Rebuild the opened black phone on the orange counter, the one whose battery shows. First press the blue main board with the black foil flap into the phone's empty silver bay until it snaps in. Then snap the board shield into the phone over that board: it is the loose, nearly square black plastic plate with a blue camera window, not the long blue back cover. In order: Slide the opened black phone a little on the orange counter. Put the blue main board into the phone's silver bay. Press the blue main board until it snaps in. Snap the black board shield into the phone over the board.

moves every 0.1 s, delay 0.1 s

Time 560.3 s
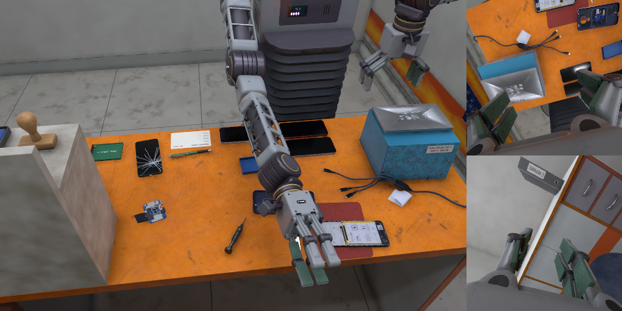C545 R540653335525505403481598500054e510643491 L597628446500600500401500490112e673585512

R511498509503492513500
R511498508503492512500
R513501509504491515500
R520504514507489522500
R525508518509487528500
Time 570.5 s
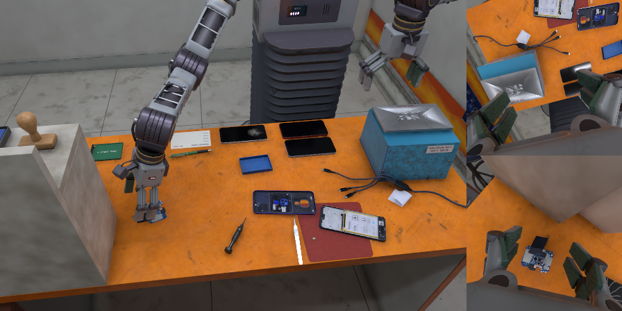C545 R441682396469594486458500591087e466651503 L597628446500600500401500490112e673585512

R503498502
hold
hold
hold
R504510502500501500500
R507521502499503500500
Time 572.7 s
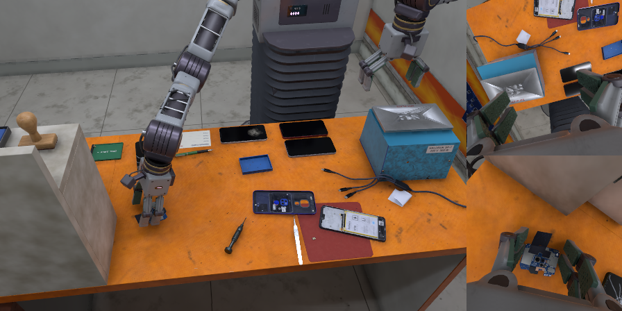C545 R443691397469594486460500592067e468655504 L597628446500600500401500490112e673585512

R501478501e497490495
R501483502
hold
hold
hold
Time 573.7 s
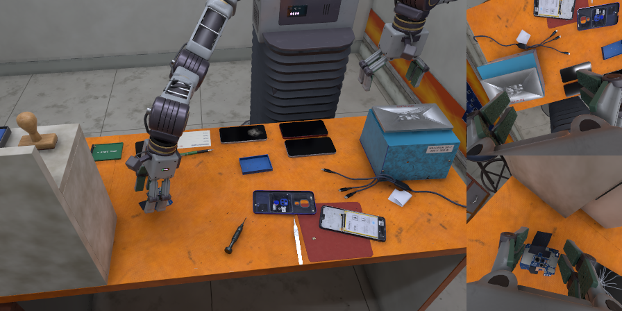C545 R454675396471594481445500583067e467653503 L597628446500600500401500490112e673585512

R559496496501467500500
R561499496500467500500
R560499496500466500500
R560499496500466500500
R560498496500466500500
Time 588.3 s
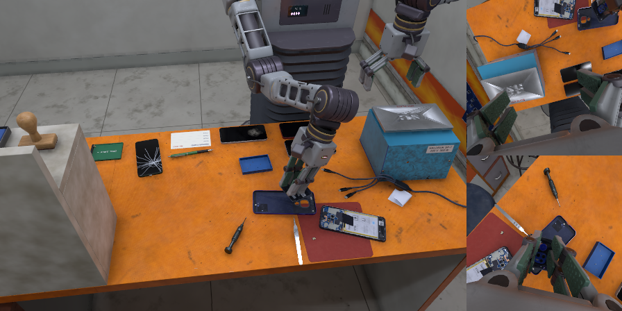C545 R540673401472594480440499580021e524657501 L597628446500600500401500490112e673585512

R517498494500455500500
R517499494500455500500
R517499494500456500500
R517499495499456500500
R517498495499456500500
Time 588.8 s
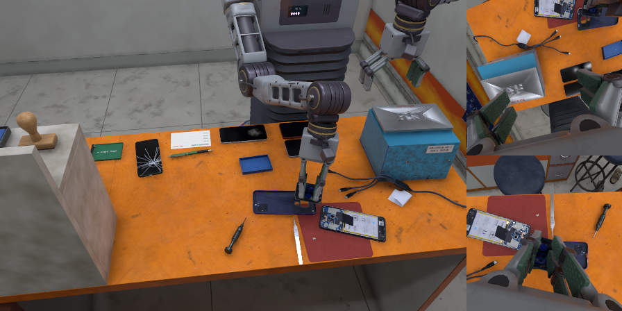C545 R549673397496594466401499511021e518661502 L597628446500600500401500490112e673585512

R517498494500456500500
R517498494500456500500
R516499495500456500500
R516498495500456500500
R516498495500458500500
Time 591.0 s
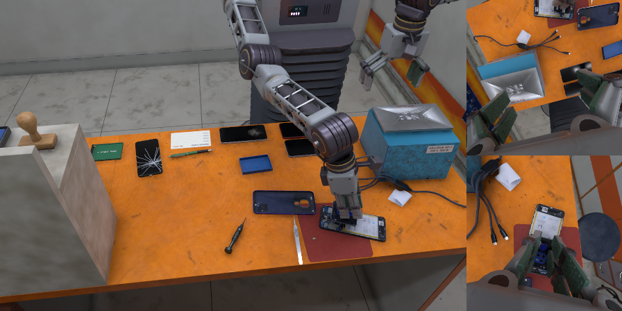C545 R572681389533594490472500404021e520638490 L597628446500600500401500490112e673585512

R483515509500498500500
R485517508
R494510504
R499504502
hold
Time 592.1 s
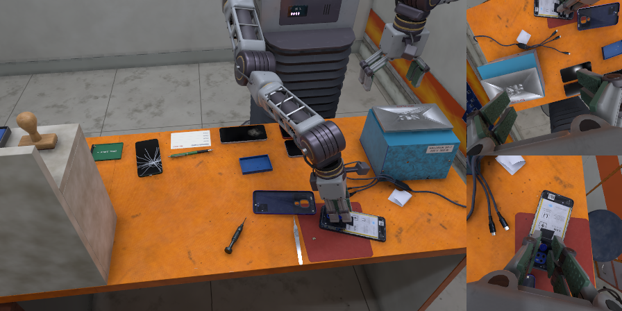C545 R568687391533594491474500403021e517644492 L597628446500600500401500490112e673585512

R500502500
R500503501
R500504502
R499507502
R499509502
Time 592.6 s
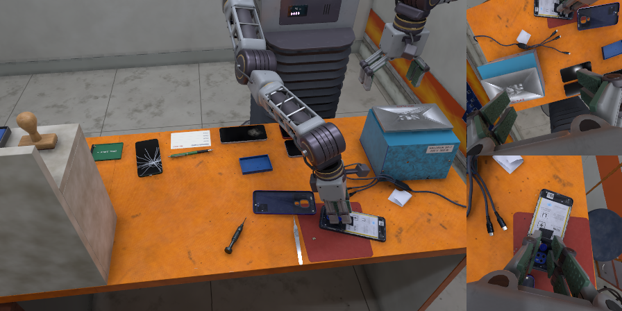C545 R568688391533594491473500404021e517643492 L597628446500600500401500490112e673585512

R499511502
R499513502
R499515502
hold
hold
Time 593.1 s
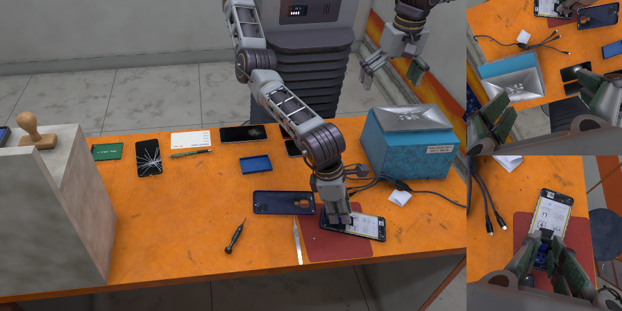C545 R568688391532594491473500404021e518642492 L597628446500600500401500490112e673585512

R499507502
R499500502500500499511
R499499502
hold
hold
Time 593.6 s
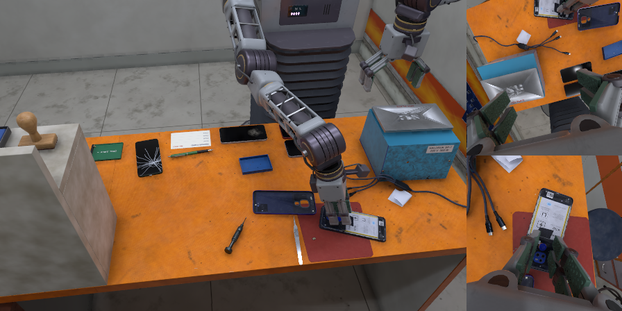C545 R567688390533594491473500404032e517643492 L597629445500600500401500490112e673585512

R500497504500500500509
R500486504500500501500
R499471505501500503526
R496460510503500508500
R493455516504500513540
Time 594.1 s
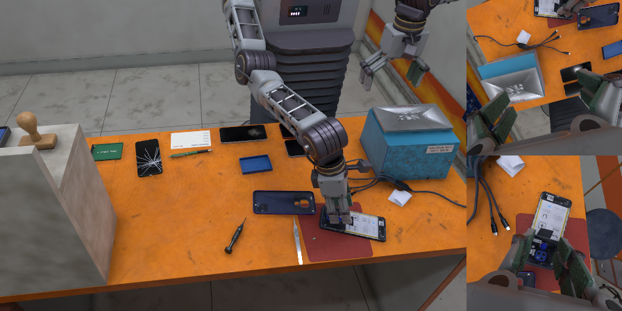C545 R567681392529595492473500404058e517641491 L597628446500600500401500490112e673585512

R492455519505500517500
R493456518505500517523
R494464515505500514500
R495475511504500510500
R496487507502500505500
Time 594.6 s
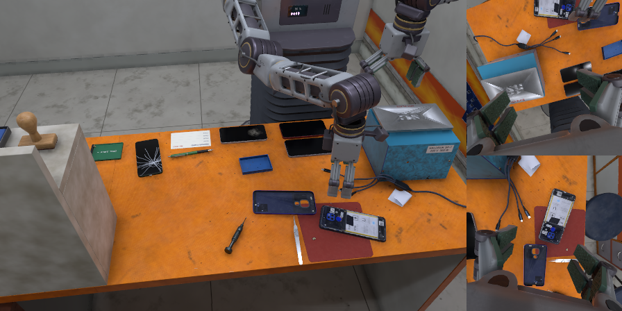C545 R564660399503600499473500404099e521630488 L597628446500600500401500490112e673585512

hold
hold
hold
hold
hold
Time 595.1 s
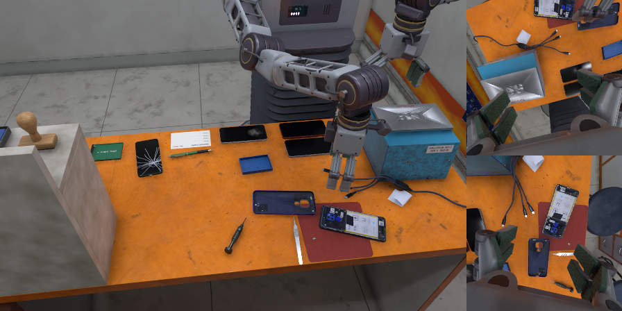C545 R563658400501600500473500404099e521630488 L597628446500600500401500490112e673585512

hold
hold
hold
hold
hold
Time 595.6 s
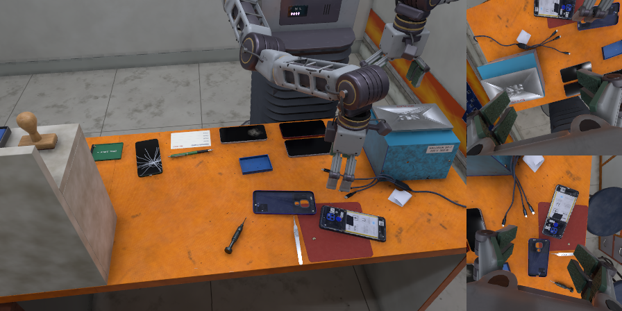C545 R563658400501600500473500404099e521629488 L597628446500600500401500490112e673585512

done
